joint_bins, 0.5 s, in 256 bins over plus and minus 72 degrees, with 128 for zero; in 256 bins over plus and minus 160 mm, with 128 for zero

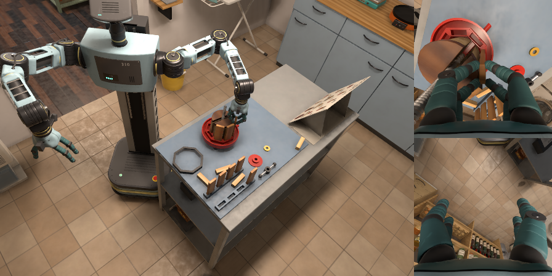R joints 115 23 -102 66 -68 97 132, 554 -133 342, 0 0 -100, 0 100 0, 112, tips 19 -66 131, 19 66 131, -19 66 131, -19 -66 131. L joints 85 139 -89 121 -89 86 60, 160 563 184, -1 0 -100, 20 98 0, 6, tips 19 10 131, 19 -12 131, -19 -11 131, -19 11 130. Torso joints 722. Base. Camera 1123 371 1285, -60 4 -80, -6 99 9

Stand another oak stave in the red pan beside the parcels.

128 128 128 128 128 128 128 255 128 128 128 128 128 128 128 128 128 128 128 128 128 128 128 128 128 128 128 55 128 151 134 128 100 137 128 102 137 128 153 136 128 128 128 128
